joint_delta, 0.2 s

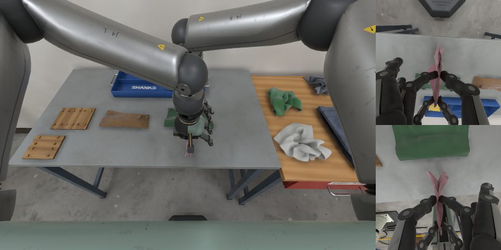R joints 109 4 -118 80 -69 32 -103, 529 -10 172, -17 -1 -99, -3 -100 2, 1, tips 0 -11 144, 23 88 140, 0 7 145, -23 78 145. L joints 111 9 -109 117 -68 3 105, 430 -6 172, 15 -1 -99, 4 100 -1, 0, tips 0 12 143, 23 -78 145, 0 -6 143, -23 -78 145. Torso joints 813. Base. Head 0 54. Camera 129 0 670, 58 0 -81, 0 -100 0

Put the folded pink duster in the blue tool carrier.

R498525519522492488559499t500504499i500500500m500494498r500500500 L508519500513508503435499t500490496i500500500m500514493r500499500 B500500500 E499500
